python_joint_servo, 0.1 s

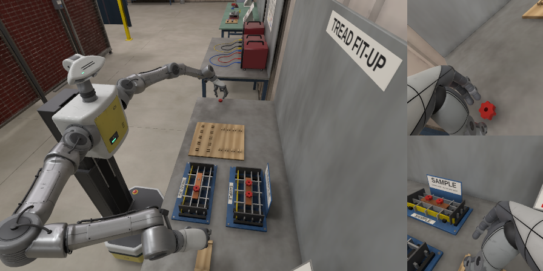R joints 52 91 -61 107 107 -32 25, 628 -399 152, -5 49 -87, 99 10 0, 21, tips 14 25 134, 17 77 136, 7 47 80, -11 43 71. L joints 55 78 -120 31 18 50 94, 585 790 35, 0 -1 -100, -99 13 0, 41, tips 14 -22 134, 25 -80 136, 7 -80 135, -11 -43 71. Torso joints 746. Base. Camera 730 -753 959, -14 74 -66, 99 17 -3
right.servo_j([0.913, 1.581, -1.061, 1.873, 1.860, -0.561, 0.440])
right.gripper.move(0.021)
right.move_thumb(0.014, 0.025, 0.134)
right.move_index(0.017, 0.077, 0.136)
right.move_middle(0.007, 0.047, 0.080)
right.move_ring(-0.011, 0.043, 0.071)
left.servo_j([0.967, 1.353, -2.087, 0.538, 0.311, 0.872, 1.644])
left.gripper.move(0.041)
left.move_thumb(0.014, -0.022, 0.134)
left.move_index(0.025, -0.080, 0.136)
left.move_middle(0.007, -0.080, 0.135)
left.move_ring(-0.011, -0.043, 0.071)
torso.move(0.746)
base.move(0.000, 0.000, 0.000)

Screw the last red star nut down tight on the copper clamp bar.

right.servo_j([0.913, 1.581, -1.061, 1.873, 1.861, -0.561, 0.439])
right.move_middle(0.006, 0.047, 0.079)
right.move_ring(-0.011, 0.043, 0.070)
left.servo_j([0.956, 1.346, -2.079, 0.539, 0.316, 0.861, 1.634])
